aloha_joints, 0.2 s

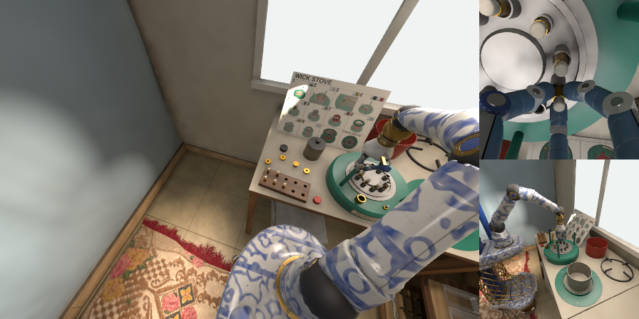R joints 37 38 26 90 -20 57 -70, 531 -171 911, -1 -1 -100, 41 91 -1, 10, tips 0 -14 147, 12 6 147, -11 6 147. Torso joints 498. Base. Camera -4 173 1519, 55 18 -81, 32 -95 0
[0.648, 0.671, 0.454, 1.563, -0.348, 1.000, -1.229, 0.07, 0.000, -0.014, 0.147, 0.012, 0.006, 0.147, -0.011, 0.006, 0.147, 0.498, 0.000, 0.000, 0.000]

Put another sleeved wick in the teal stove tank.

[0.654, 0.649, 0.462, 1.552, -0.336, 1.031, -1.239, 0.10, 0.000, -0.017, 0.146, 0.013, 0.007, 0.146, -0.013, 0.007, 0.146, 0.498, 0.000, 0.000, 0.000]
